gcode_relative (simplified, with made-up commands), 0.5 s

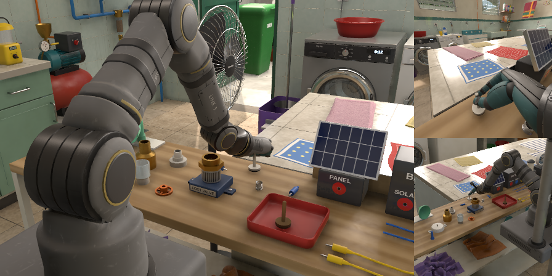R 645 37 49, 60 40 -70, 56 -83 0, 0, tips 13 29 105, 14 45 106, 5 36 62. Base. Camera -226 -348 494, 79 48 -39, 51 -86 -2

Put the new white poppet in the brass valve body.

G91 G1 X-2.2 Y0.8 Z25.1
M100 (thumb) 0.9 2.2 -0.4
M100 (index) 1.0 -1.6 -0.2
M100 (middle) 0.0 0.1 -2.7
